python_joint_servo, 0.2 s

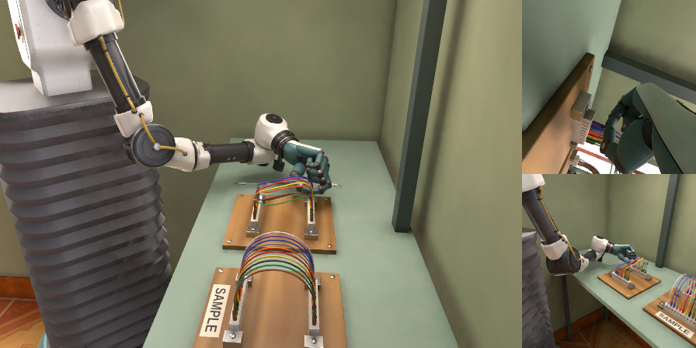R joints 7 15 75 -60 -85 22, 346 -515 51, -60 -72 -36, 77 -64 2, 0, tips 17 41 106, 19 51 108, 7 45 62, -10 43 56, -22 42 51. Torso joints 366. Base. Camera -227 -1154 513, 51 74 -44, 82 -57 -1
arm.servo_j([0.125, 0.262, 1.305, -1.040, -1.478, 0.376])
arm.gripper.move(0.000)
arm.move_thumb(0.017, 0.041, 0.106)
arm.move_index(0.019, 0.051, 0.108)
arm.move_middle(0.007, 0.045, 0.062)
arm.move_ring(-0.010, 0.043, 0.056)
arm.move_little(-0.022, 0.042, 0.051)
torso.move(0.366)
base.move(0.000, 0.000, 0.000)

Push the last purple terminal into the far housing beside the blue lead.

arm.servo_j([0.120, 0.260, 1.302, -1.030, -1.478, 0.372])
arm.move_thumb(0.021, 0.061, 0.091)
arm.move_index(0.024, 0.031, 0.091)
arm.move_middle(0.007, 0.045, 0.063)
arm.move_ring(-0.010, 0.043, 0.057)
